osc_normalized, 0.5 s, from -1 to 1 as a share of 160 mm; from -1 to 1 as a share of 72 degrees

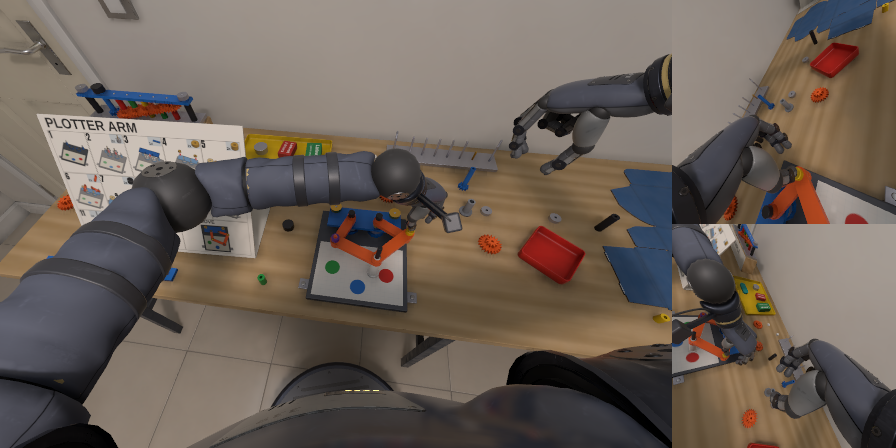R 389 -349 1110, 0 -1 -100, 91 42 0, 30, tips 16 24 124, 24 69 126, 7 70 125, -10 40 66, -22 39 59. L 428 -234 907, 0 0 -100, -49 87 0, 27, tips 15 -27 124, 24 -69 126, 6 -69 126, -10 -40 66, -21 -39 59. Base. Camera 119 -9 1392, 56 -8 -83, -14 -99 0

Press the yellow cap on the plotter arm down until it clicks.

[0.000, 0.000, 0.000, 0.000, 0.000, 0.000, 0.37, 0.000, 0.000, 0.000, 0.000, 0.000, 0.000, 0.000, 0.000, 0.000, 0.000, 0.000, 0.000, 0.000, 0.000, 0.000, 0.001, 0.002, -0.029, 0.000, 0.000, 0.000, 0.37, 0.004, 0.013, -0.001, 0.000, 0.000, 0.000, 0.000, 0.007, -0.006, 0.000, 0.000, 0.000, 0.000, 0.000, 0.000, 0.000, 0.000, 0.000]
